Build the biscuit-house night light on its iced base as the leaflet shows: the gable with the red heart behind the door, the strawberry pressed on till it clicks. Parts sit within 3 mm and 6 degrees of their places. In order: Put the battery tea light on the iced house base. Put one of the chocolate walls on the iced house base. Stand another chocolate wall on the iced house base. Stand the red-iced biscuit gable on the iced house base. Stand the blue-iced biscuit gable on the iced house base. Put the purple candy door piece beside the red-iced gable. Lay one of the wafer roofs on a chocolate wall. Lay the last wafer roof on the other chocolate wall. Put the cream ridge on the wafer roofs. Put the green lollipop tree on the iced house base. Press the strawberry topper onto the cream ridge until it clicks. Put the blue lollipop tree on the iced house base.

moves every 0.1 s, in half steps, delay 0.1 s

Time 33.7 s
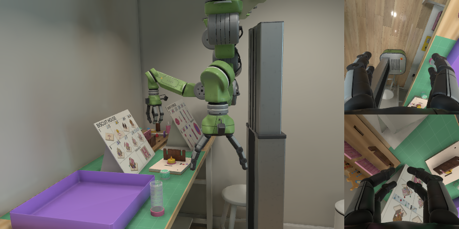C509 R473577665500600499559499419024t518480647i518520647m482520646r482480647e541532635 L531573456500600500400500506126t518574647i518426647m482426647r482574647e549528529

R483514555503460501500
R487528543503460501500
R489542532501462502500
R493554523501462502500
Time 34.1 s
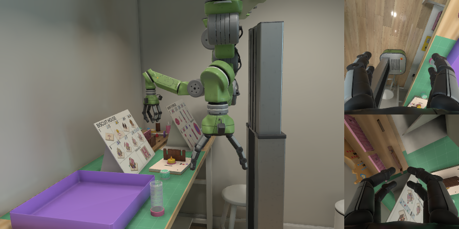C509 R469579677501600500580499440024t518480647i518520647m482520646r482480647e534531640 L531573456500600500400500506126t518574647i518426647m482426647r482574647e549528529

R496562517501462502500
R499564510501464502500
R500556504501472502500
R502540499501482502500
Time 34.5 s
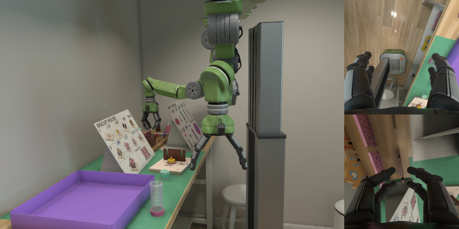C509 R467592681501600499594499465024t518480647i518520647m482520646r482480647e533534642 L531573456500600500400500506126t518574647i518426647m482426647r482574647e549528529

R502524496501490502500
hold
R502502499501498502500
hold
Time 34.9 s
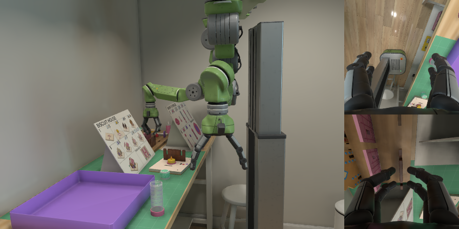C509 R467598681501600500596499473024t518480647i518520647m482520647r482480647e533535642 L531573456500600500400500506126t518574647i518426647m482426647r482574647e549528529

hold
hold
R502498499
hold
R503498498
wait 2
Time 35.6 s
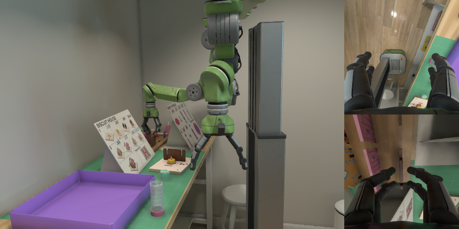C509 R467598681500600500596500474024t518480647i518520647m482520646r482480647e533536642 L531573456500600500400500506126t518574647i518426647m482426647r482574647e549528529

hold
R500506500
R498518501
R499530503
R501536502
